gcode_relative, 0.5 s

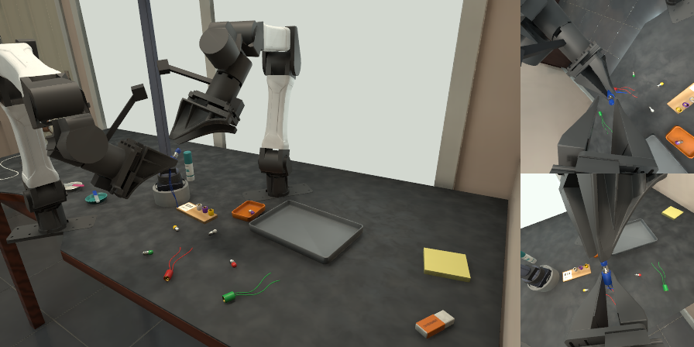R 284 19 217, -28 75 -60, 92 40 6, 13. L 268 38 259, 32 -56 -76, -77 31 -56, 27. Camera 947 42 444, -90 21 -38, 25 97 -5

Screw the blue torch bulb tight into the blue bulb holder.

T1 G91 G1 X0.1 Y0.0 Z0.0 A-0.1 B0.2 C-0.1 S3.0
T2 G91 G1 X0.2 Y0.3 Z-0.3 A0.1 B0.4 C0.5 S26.6
